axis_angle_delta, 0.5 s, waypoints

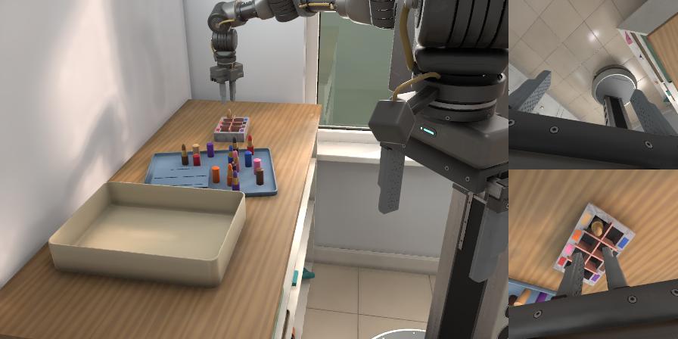R 277 -828 980, 0 0 -100, -97 -22 0, 27. L 563 394 1259, 0 0 -100, 0 -100 0, 110. Base. Camera 868 658 1519, -37 -81 -46, -90 43 -3

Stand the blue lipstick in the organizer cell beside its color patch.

right position: 7.6 18.9 1.1; rotation: 0.93 -0.11 0.35 0.2
left position: -0.1 0.0 0.0; rotation: -0.35 -0.90 0.24 0.1
base: 0.0 0.0 0.0
